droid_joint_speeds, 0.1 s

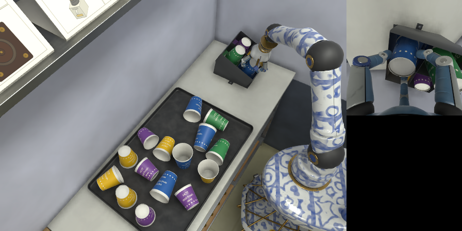R joints 58 25 -11 98 15 41 -35, 295 -487 124, 19 -24 -95, 71 -64 30, 60, tips 0 -38 146, 33 19 146, -33 19 146. Torso joints 461. Base. Camera 439 492 1111, 16 -54 -83, -98 -17 -7

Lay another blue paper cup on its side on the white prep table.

[0.00, 0.00, 0.00, 0.00, 0.00, 0.00, 0.00, 0.48, 0.000, -0.027, 0.000, 0.027, 0.014, 0.000, -0.027, 0.014, 0.000, 0.000, 0.000, 0.000, 0.00]
